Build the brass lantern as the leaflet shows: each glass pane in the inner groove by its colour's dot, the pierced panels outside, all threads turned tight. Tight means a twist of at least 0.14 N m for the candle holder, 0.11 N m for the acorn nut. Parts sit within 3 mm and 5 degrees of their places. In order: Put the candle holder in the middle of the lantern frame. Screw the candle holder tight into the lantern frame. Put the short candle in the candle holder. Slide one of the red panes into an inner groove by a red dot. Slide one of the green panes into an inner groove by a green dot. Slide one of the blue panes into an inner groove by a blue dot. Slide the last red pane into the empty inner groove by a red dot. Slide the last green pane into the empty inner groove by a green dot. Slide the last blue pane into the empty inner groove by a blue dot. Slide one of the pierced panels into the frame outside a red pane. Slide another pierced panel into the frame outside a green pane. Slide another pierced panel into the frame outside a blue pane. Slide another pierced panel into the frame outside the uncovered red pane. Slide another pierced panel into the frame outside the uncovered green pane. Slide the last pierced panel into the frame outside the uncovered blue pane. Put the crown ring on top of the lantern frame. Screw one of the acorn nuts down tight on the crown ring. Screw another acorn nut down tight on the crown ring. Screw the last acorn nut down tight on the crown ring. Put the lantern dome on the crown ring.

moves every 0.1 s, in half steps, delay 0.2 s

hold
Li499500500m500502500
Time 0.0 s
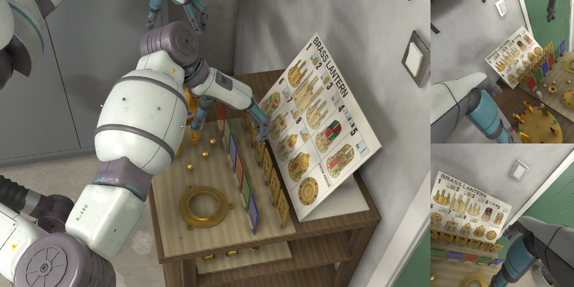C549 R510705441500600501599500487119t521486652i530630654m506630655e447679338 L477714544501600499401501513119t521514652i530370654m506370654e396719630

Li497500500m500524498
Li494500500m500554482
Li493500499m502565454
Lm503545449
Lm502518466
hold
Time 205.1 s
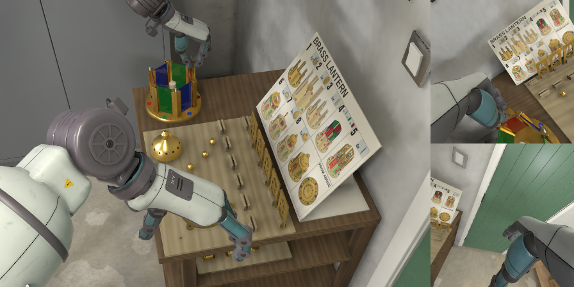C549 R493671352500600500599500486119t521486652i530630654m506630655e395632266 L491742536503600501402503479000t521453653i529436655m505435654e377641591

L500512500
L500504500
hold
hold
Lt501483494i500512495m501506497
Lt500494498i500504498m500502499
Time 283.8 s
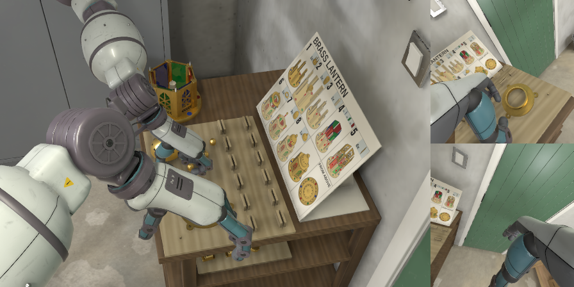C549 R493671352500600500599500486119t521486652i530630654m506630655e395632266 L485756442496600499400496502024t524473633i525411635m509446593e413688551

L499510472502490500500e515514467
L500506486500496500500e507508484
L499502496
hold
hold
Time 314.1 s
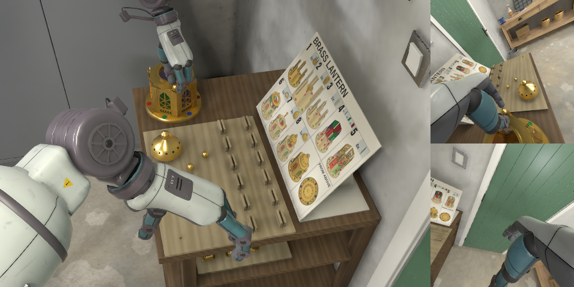C549 R493671352500600500599500486119t521486652i530630654m506630655e395632266 L479742517500600500434500575011t522464653i523420655m509445590e382626587

L498502500502480500500t500500501m500500501e531434470
L500498502502480500500t500499500e531436468
L498498500500480500500e513468483
L497498496500478500500m499500501e484514513
L498502498500472500500
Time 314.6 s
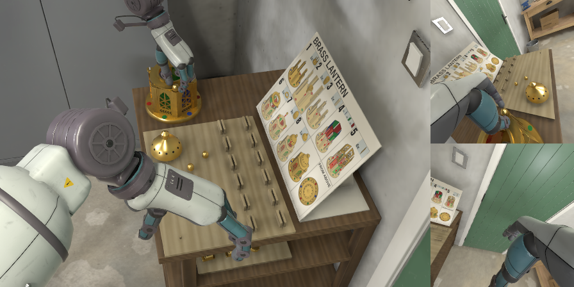C549 R494671352500600500599500486119t521486652i530630654m506630655e395632266 L479741516501600499418501557011t522464653i523420655m509446592e388612581

L501502504500462500500m500500501
L501498508500458498500
L501498504502448498500
L500500500502432500500e484568513
L500498498502418500500
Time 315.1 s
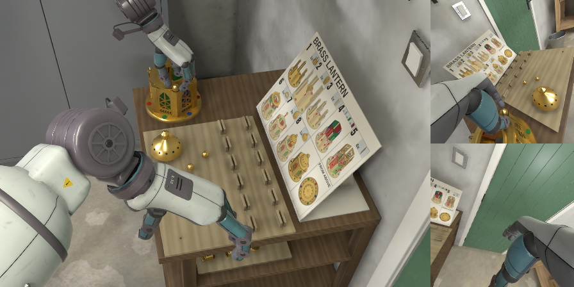C549 R493671353500600500599500486119t521486652i530630654m506630655e395632266 L478742517500600499404500529011t522464653i523420655m509446593e377632590

L500498498502408498500e536546484
L500500498502402498500
L500502498502398500500e581534453
L500502498504394501500
L499502496505392503500e596524434
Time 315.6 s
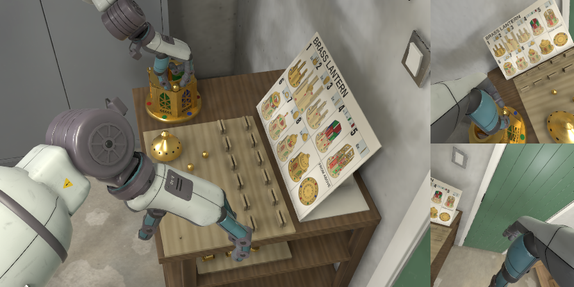C549 R493671352500600500599500486119t521486652i530630654m506630655e395632266 L478741517501600497414499449011t522464653i523420655m509446593e387644586

L497504494503404504500e587516438
L499500496505428503500
L497504496503446506500
L498502498503456504500e531516470
L498504498503470504500
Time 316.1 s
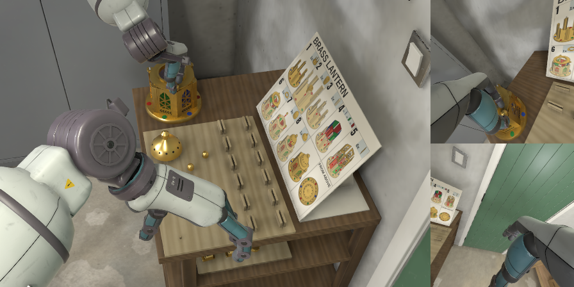C549 R494671352500600500599500486119t521486652i530630654m506630655e395632266 L478742517502600498486499401011t522464653i523420655m509446593e404651573

hold
L500502498500496502500
L500500500
hold
L498502500500502500500t499497500i500502500
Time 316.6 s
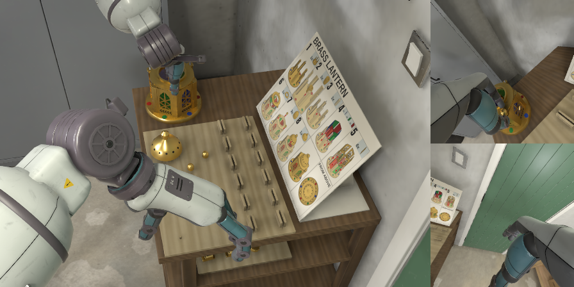C549 R493671352500600500599500486119t521486652i530630654m506630655e395632266 L478742516501600499500499400010t522464653i523420655m509446593e407653571

L500502500500504500500t499496500i500504500
L500502500500506502500t500496500
L500500500500510500500t500501500i500504500
L500500500498518500500t500499500i500500499
L500500502498530500500t501494499i501504499m500500498
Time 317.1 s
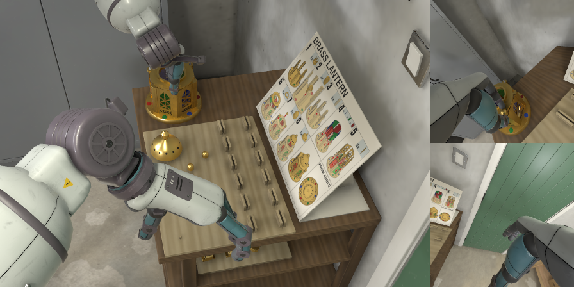C549 R493671352500600500599500486119t521486652i530630654m506630655e395632266 L478743516500600500495500400006t521461653i524424655m509446593e407652571

L500500502500546500500t501489497i501509497m500501496e476476523
L498500502500562500500t502486496i502512497
L500500502500578498500t501487496i502510497m500500496e447468544
L498500502498594498500t501487496i502511497m500500496
L498498502498604498500m500500496e415466558
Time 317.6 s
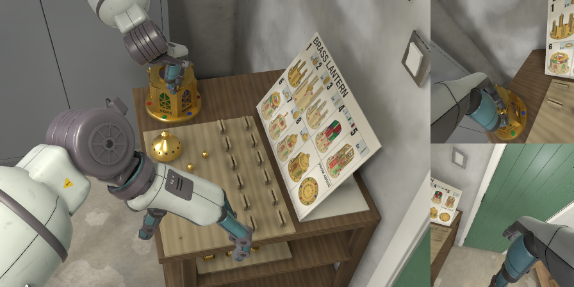C549 R493671352500600500599500486119t521486652i530630654m506630655e395632266 L478743516499600500455500411003t522459653i524427654m509447589e399646578

L498500502496608499500m500500496
L500500502496606501500m500500496e420466544
L500500502496600499500e440458531
L498500502496592499500m500500497
L498500500496582501500e494434499
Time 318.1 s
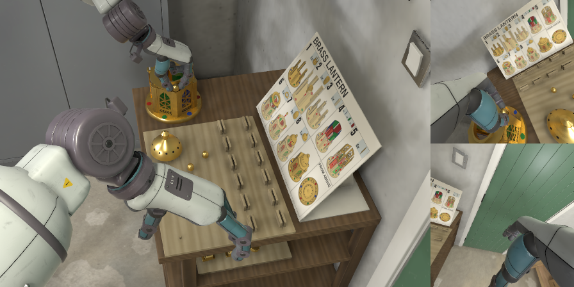C549 R493671352500600500599500486119t521486652i530630654m506630655e395632266 L478742516499600501400499495002t522459653i524426654m509446582e380636589

L500500502496566501500t500489497m500499498
L500500502496542499500
L500500502496526501500i502513496m500498498e530444474
L500500502498520502500
L500500502500516502500e535446467
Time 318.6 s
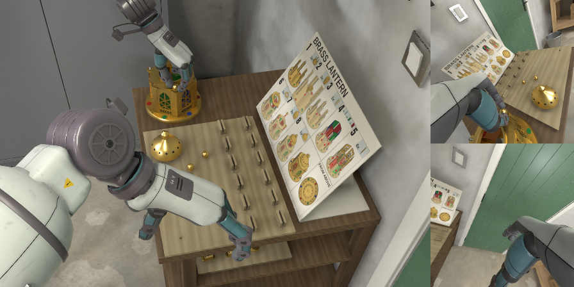C549 R493671352500600500599500486119t521486652i530630654m506630655e395632266 L478742516501600499412501547003t521458653i524426655m509445579e383620586

L500500500500516502500e530458472
L500500502500518500500e519478482
L500500502500518500500t501490497i501511496
L502502498500524500500i501512496
L499502496498532502500t501489497
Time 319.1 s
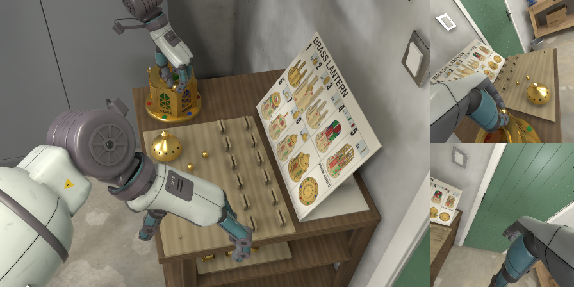C549 R493671352500600500599500486119t521486652i530630654m506630655e395632266 L479742516501600500420501560003t522458653i525426655m509444578e389612581

L498502500498536502500t501487496
L500502500498540500500
L500502498498550500500e490576510
L499502496498562500500
L500502498498574500500
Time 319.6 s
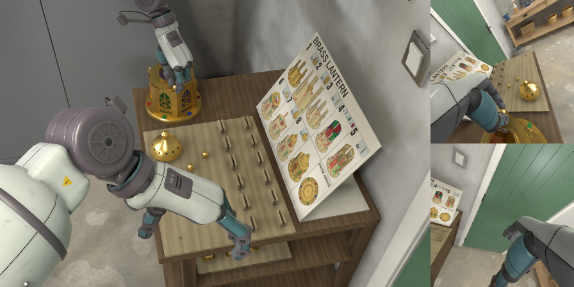C549 R493671353500600500599500486119t521486652i530630654m506630655e395632266 L479742516500600500443500582003t522459652i524426654m509444578e381635589

L500502498498582502500
L500500498498590502500e568536460
L501500496500598502500
L501500496500602502500e589512440
L499500496500604502500
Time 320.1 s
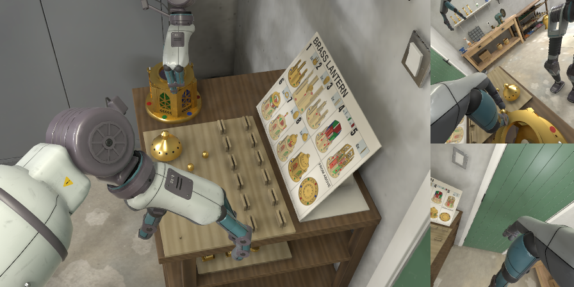C549 R493671353500600500599500486119t521486652i530630654m506630655e395632266 L478742516501600499516501599003t521459652i524427654m509444578e394648581

L499500496502606502500e585496430
L499500496505608503500
L499500496505610503500e573472430
L497502496504604501500e559466441
L499500496504572501500
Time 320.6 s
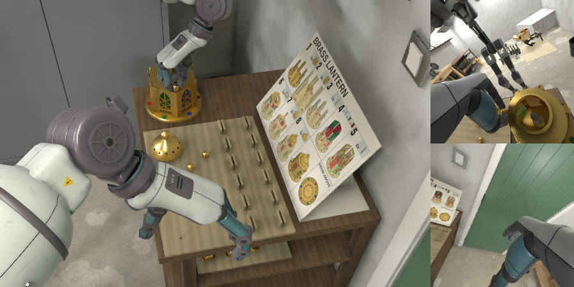C549 R493671353500600500599500486119t521486652i530630654m506630655e395632266 L478743516501600497595500531004t522460653i524427654m509444578e414646565

L500500498504540501500
L498500498504526501500
L498500498502522502500
L500500498502514500500
hold
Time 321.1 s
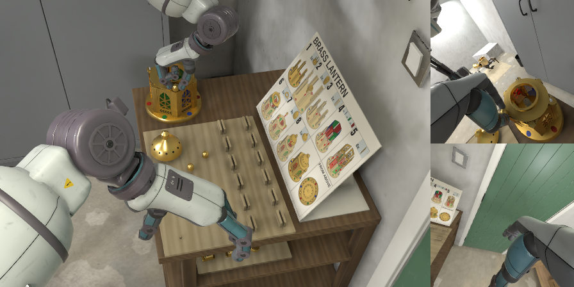C549 R493671352500600500599500486119t521486652i530630654m506630655e395632266 L478743516500600499599500489004t523460653i524427654m509444578e419643559

Lt498488497i502511496
hold
Lt498491497i501508497
L500500500502498500500t500497499i500503499e502494500
L500500502502494500500t501500500i500499500e500494502
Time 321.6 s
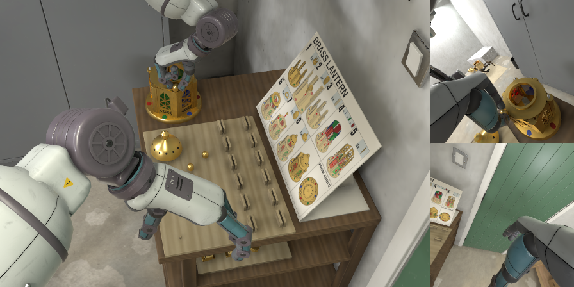C549 R493671352500600500599500486119t521486652i530630654m506630655e395632266 L478743516500600499599500485004t523460653i524427654m509444578e419643559

L500496502500486500500t501501500e495500505
L500494502500478500500t500501500i500499500
L500498502500462500500
L500504500500444500500t500502500i500498500e481514522
L502500502500420498500t500501500m500500502
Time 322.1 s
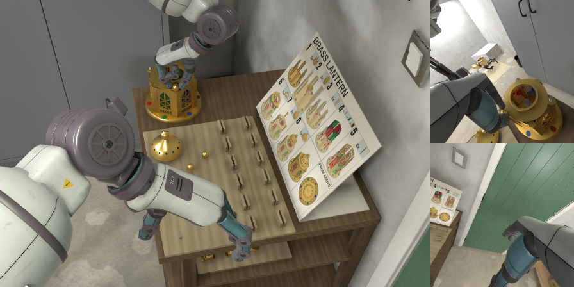C549 R493671352500600500599500486119t521486652i530630654m506630655e395632266 L478742516500600499600500499006t523461653i524425654m509444578e418643561

L502498502500402498500t500501500i500498500e450512549
L500500502500394500500t499501500i499498500m500500502e439508557
L500498502498392500500i499498500m500502507e426504564
L498502502498392498500
L501496504497392496500i500499500m500499505e409492569
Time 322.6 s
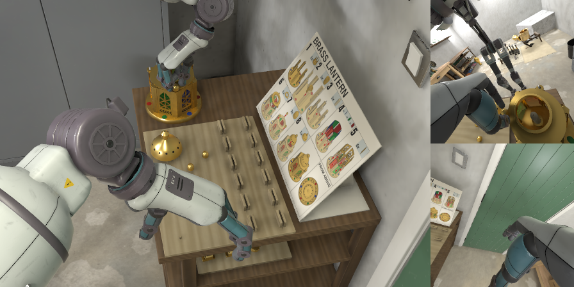C549 R493671352500600500599500486119t521486652i530630654m506630655e395632266 L478742516500600501560499580010t523463653i523422654m509445582e405646573

L498500502498396498500t499501500m500498504
L498498502497402496500i500499501m500500503e420476551
L498500502497410496500t500502501m499500503
L498498502497418496500e448454527
L498500500497430496500t501503501m500500502
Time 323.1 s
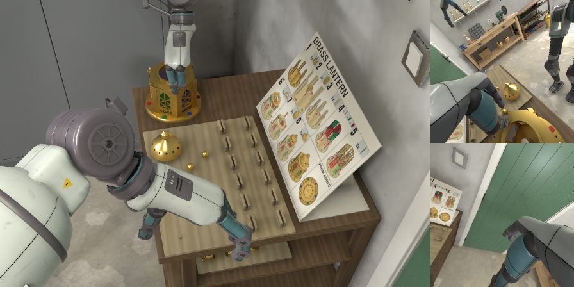C549 R493671352500600500599500486119t521486652i530630654m506630655e395632266 L479742517499600501478499598009t521462652i523420655m509445589e384640587

L500498500499440496500e494428499
L498502498500452498500m500501501
L498500498500468498500t500503501m500501501e521430480
L498500500500478498500
L500498502500480500500t499500500e533436468
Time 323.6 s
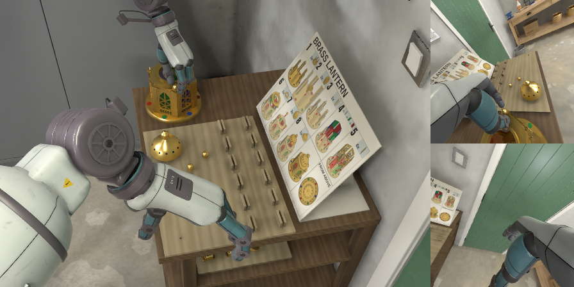C549 R493671352500600500599500486119t521486652i530630654m506630655e395632266 L479742516500600499429500570011t522464653i523420655m509445592e384622586

L500498502500480500500e531440468
L500498500502480500500e513468483
L497502496500478500500t500499500e482522515
L500500498500468500500m500500501
L499502504500462500500
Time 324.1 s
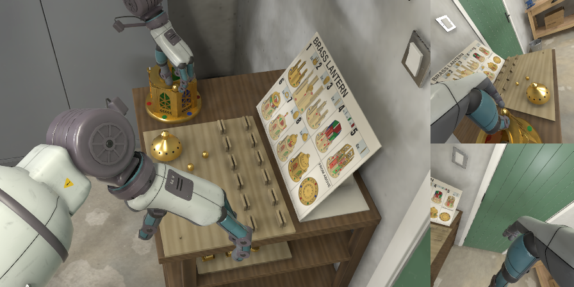C549 R494671352500600500599500486119t521486652i530630654m506630655e395632266 L478741516500600499417501555011t521465654i523420655m509446592e387614583

L499498508502458498500
L501498504502448500500e469570522
L500500500502432500500
L502500498502416498500e512558498
L500500498502406498500
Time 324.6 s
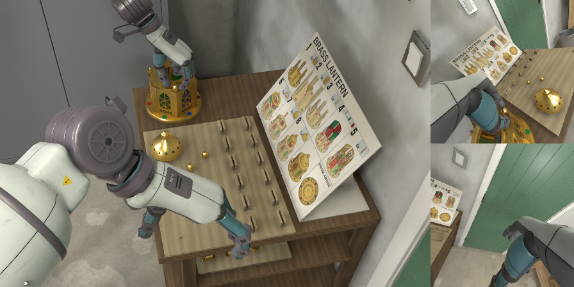C549 R493671353500600500599500486119t521486652i530630654m506630655e395632266 L478742517499600499400499509011t521464654i523420655m509446593e377635591

L500500498502400500500e563538467
L500502498502396502500e583530453
L500502498504394501500
L497506496505394503500e594528437
L497500496505408503500e583512439
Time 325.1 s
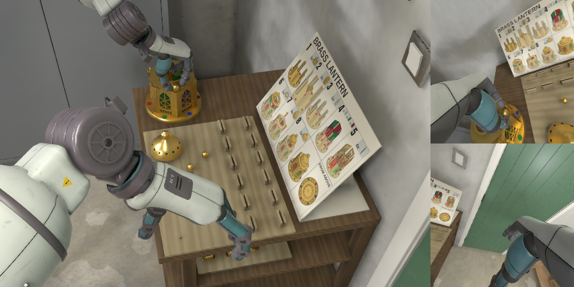C549 R493671352500600500599500486119t521486652i530630654m506630655e395632266 L478741517501600497427499431011t521464654i523420655m509446593e392647582

L499500496505428503500
L497504496503446504500
L496508499503458506500e532518472
L498504498503472504500e523508480
hold
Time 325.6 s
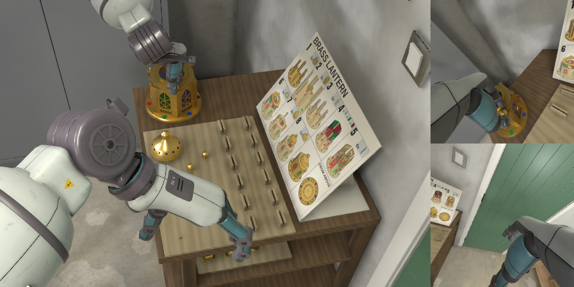C549 R493671352500600500599500486119t521486652i530630654m506630655e395632266 L478742517502600499490499400011t521464654i523420655m509446593e406652572

L498502498500498502500
L498502500
Li499499500
Li499498500
Lt500497500i500502500
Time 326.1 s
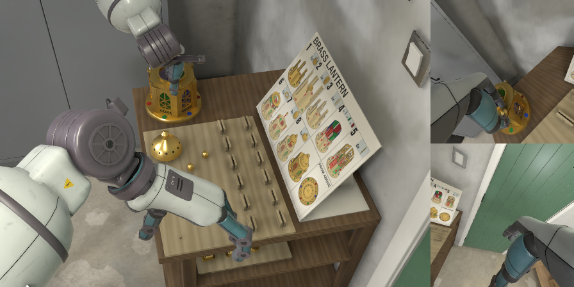C549 R493671352500600500599500486119t521486652i530630654m506630655e395632266 L478742516501600499499499400010t521464654i524421655m509446593e407652571

Lt500494499i500505500
L502502500500504500500t500494499
L502502500500508500500t500498499i500501499
L500500500500514500500t501495498i501504498m500500498
L500500502498526500500t501489497i501509497m500501496
